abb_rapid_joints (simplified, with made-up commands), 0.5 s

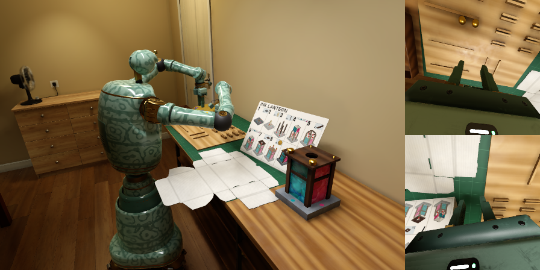R joints 87 44 -64 106 136 -139 -77, 496 -221 141, 0 -2 -100, -16 99 -2, 33. L joints 131 22 -120 89 145 -89 76, 537 118 181, 0 0 -100, -9 -100 0, 39. Torso joints 257. Base. Camera -281 -1350 660, 45 81 -39, 86 -50 -6
T_ROB_R: MoveAbsJ [86.6,43.8,-64.3,106.3,136.3,-138.9,-77.4], v10, fine, tool0;
T_ROB_R: g_MoveTo 33.4;
T_ROB_L: MoveAbsJ [131.3,22.1,-120.1,88.8,145.4,-88.9,76.2], v10, fine, tool0;
T_ROB_L: g_MoveTo 38.9;
Set_torso [256.6];
Set_base [0.0,0.0,0.0];

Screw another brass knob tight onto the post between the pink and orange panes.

T_ROB_R: MoveAbsJ [86.7,43.8,-64.4,106.3,136.3,-138.9,-77.3], v150, fine, tool0;
T_ROB_L: MoveAbsJ [131.3,22.2,-120.1,88.9,145.4,-88.9,76.2], v150, fine, tool0;
Set_base [40.3,37.0,0.0];
